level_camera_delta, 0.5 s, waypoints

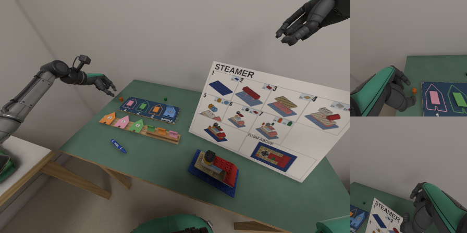R 289 84 377, -48 87 15, 30 0 96, 25, tips 16 19 106, 16 75 107, 6 43 74, -10 40 66, -22 39 60. L -308 357 505, 49 87 5, 11 -1 -99, 17, tips 15 -24 125, 15 -69 125, 6 -44 74, -10 -40 66, -21 -39 59. Base. Head -8 34. Camera 432, 2 73 69, 100 -3 0

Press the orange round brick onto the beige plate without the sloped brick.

R500500500500500500501t500500500i500500500m500500500r500500500l501500499 L488508510501496501501t500500500i500500500m500500500r500500499l500500500 B500500500
